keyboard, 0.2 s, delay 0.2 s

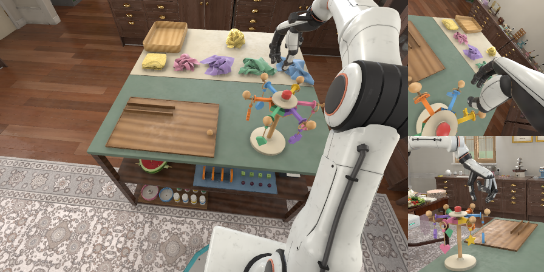R 303 445 717, 2 100 -7, -28 8 96, 41, tips 21 36 177, 34 97 178, 9 98 178, -14 57 93, -30 55 85. Base. Camera 1587, 0 79 61, 100 0 0

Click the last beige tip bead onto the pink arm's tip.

> a49 f27 s2 e4 l3 x1
